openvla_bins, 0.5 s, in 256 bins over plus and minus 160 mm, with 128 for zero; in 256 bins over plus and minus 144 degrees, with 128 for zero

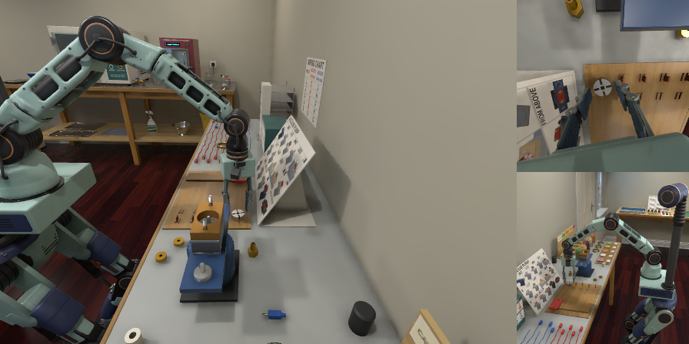R -67 113 779, -4 88 47, -96 10 -26, 53. Base. Camera 514, 3 -88 -47

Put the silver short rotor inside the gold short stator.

128 135 132 128 128 128 67 128 128 128
